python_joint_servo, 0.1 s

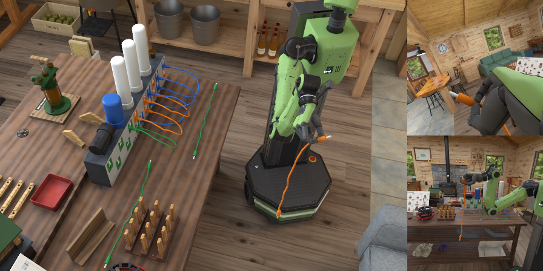R joints 53 18 126 -108 70, 594 -257 1311, 80 29 -53, 45 -86 22, 0, tips 18 38 105, 19 53 107, 7 45 63, -10 43 56. Torso joints 726. Base. Camera 1361 -759 2345, -64 11 -76, 16 99 0
arm.servo_j([0.931, 0.311, 2.202, -1.884, 1.222])
arm.gripper.move(0.000)
arm.move_thumb(0.018, 0.038, 0.105)
arm.move_index(0.019, 0.053, 0.107)
arm.move_middle(0.007, 0.045, 0.063)
arm.move_ring(-0.010, 0.043, 0.056)
torso.move(0.726)
base.move(0.000, 0.000, 0.000)

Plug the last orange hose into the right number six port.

arm.servo_j([0.933, 0.317, 2.204, -1.888, 1.225])
arm.move_thumb(0.020, 0.052, 0.097)
arm.move_index(0.022, 0.040, 0.099)
base.move(0.000, 0.000, -0.066)
